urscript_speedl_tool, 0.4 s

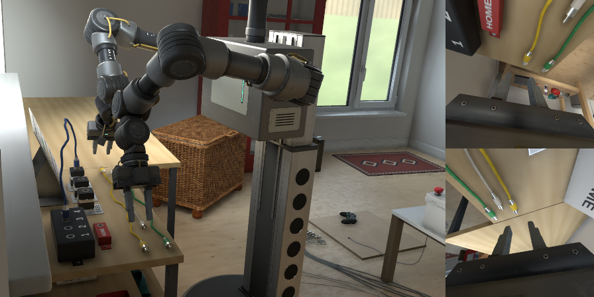R -385 516 1616, -22 85 47, -94 -6 -33, 35. L -167 514 1100, 20 85 -49, 89 6 46, 35. Base. Camera 601, 2 29 96, 100 -7 0

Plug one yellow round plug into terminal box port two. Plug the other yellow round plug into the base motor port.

speedl(in_tool([0.019, -0.008, 0.043, 0.01, -0.30, -0.18]), a=5) # right
rq_move(175) # right
speedl(in_tool([0.021, 0.016, 0.044, -0.01, -0.31, 0.20]), a=5) # left
rq_move(175) # left
set_base([0.000, 0.000, 0.000])
